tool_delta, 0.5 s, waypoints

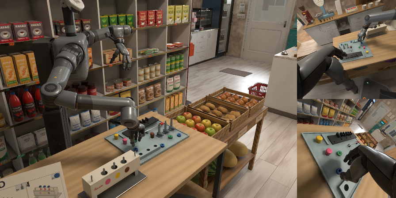R -69 688 1041, -1 100 0, 36 0 93, 35, tips 17 21 124, 26 73 125, 6 73 125, -13 40 66. L -194 396 1466, -34 92 -18, -80 -19 56, 96, tips 17 13 122, 29 -106 123, 6 -107 125, -18 -107 121. Base. Camera 1616, 0 40 92, 100 0 0

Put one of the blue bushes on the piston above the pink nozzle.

R500500537500498500501t500500500i500500500m500500500r500500500 L500500500 B500500500
